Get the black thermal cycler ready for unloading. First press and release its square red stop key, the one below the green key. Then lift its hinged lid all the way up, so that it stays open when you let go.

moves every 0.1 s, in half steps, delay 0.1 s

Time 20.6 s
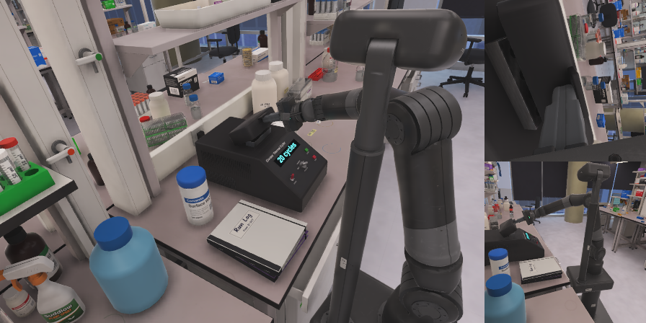C534 R508619494422537551469407520000e571566370

R432456542492500486500e433528532
R431472541494500490500e432532538
R436484538495500491500
R445494533
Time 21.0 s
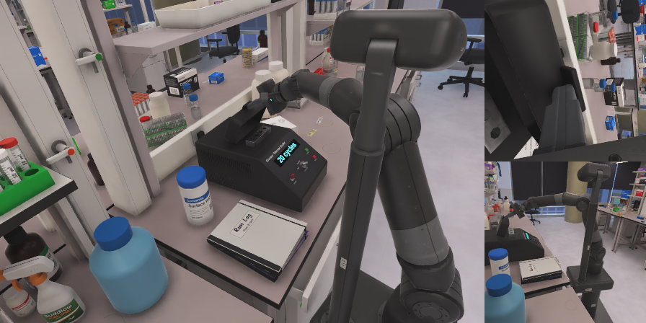C534 R494610503427548548459412526000e558571377

R456500528
R467502522
R475504517
R486504508
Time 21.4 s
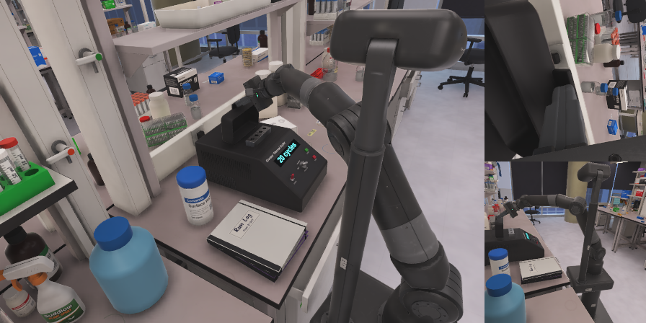C534 R485610509428550547458414527000e550577383

hold
hold
R520484486
R547466470500500500540e534472466
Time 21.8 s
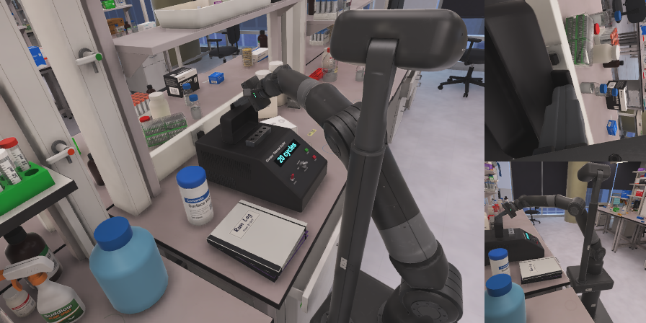C534 R484610510428550547458414527000e549577384

R575448454500500500540e556460449
R582446450500500500540e568458446
R583442449500500500540e577460445
R572452453500500500540e570468454
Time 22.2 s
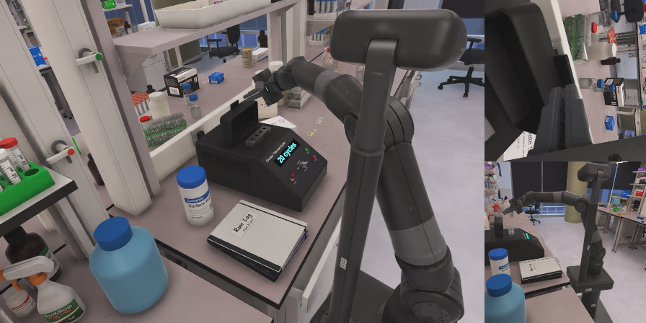C534 R496601502427550548458413527008e559571375

R546470471500500500540
R517490490499500498540
R500500500499500498540
R500500500500500500540
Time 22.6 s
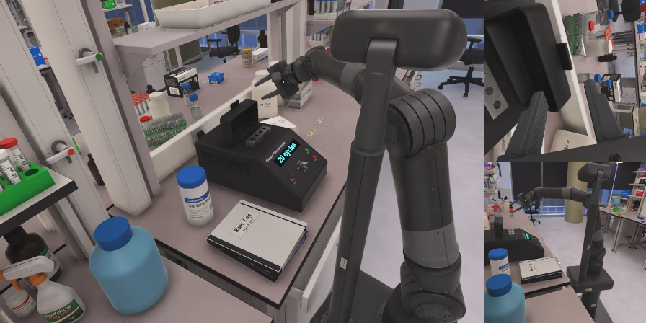C534 R506595495427550547458413527044e569566369

R500500500500500500540
R500500500500500500540
R500498500500500500539
hold
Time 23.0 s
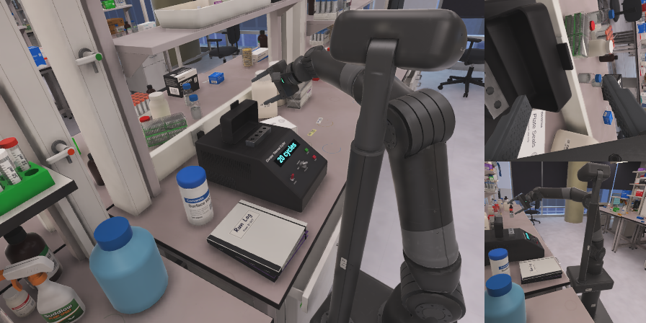C534 R506595495428550547458413527080e569566369

hold
hold
hold
hold
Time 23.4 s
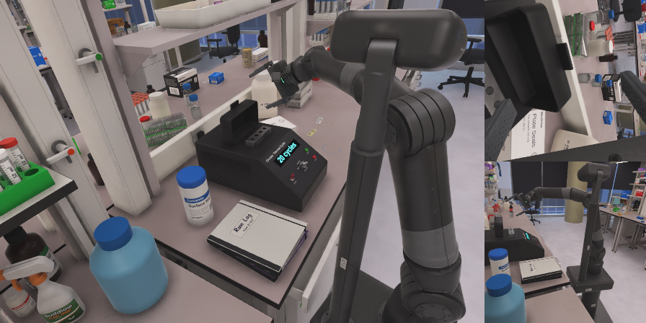C534 R506595495428550547458413527110e569566369

R500500500
hold
hold
hold
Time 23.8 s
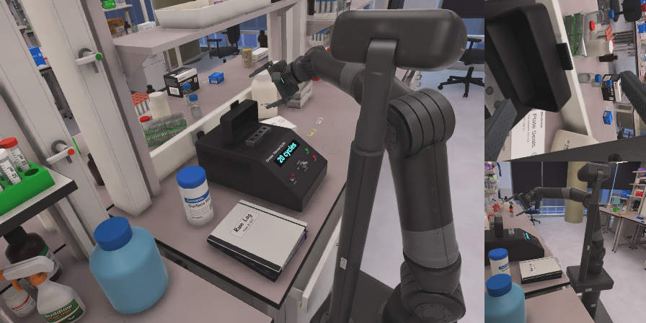C534 R506595495428550547458413527110e569566369

hold
hold
hold
hold
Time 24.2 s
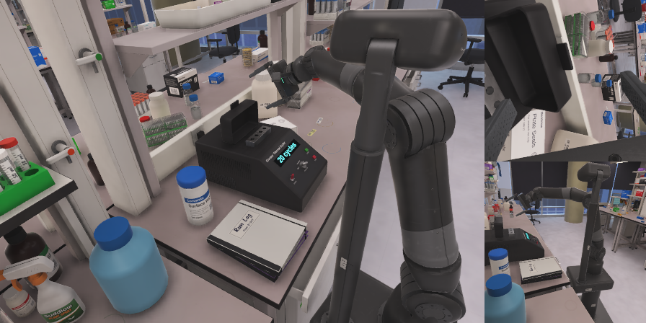C534 R506595495428550547458413527110e569566369

done
